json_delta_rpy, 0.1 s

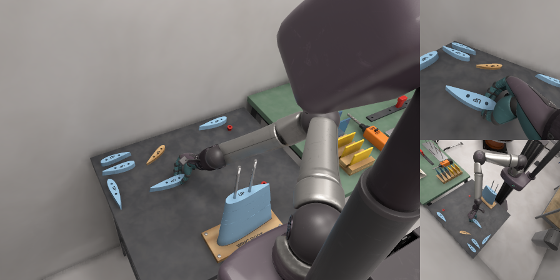R 620 35 21, 2 34 -94, 100 -5 0, 25, tips 15 25 125, 24 66 126, 6 65 127, -10 40 66, -21 40 60. Base. Camera -131 371 1041, 60 -37 -71, -48 -88 4

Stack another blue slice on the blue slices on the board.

{"arm": {"grip": 0.10, "thumb": {"thumb_x": 0.5, "thumb_y": 8.7, "thumb_z": -2.7}, "index": {"index_x": -0.3, "index_y": -4.1, "index_z": -0.8}, "middle": {"middle_x": -0.4, "middle_y": -3.6, "middle_z": -1.3}, "ring": {"ring_x": 0.0, "ring_y": 0.0, "ring_z": -1.5}, "little": {"little_x": -0.1, "little_y": 0.0, "little_z": -1.0}}}
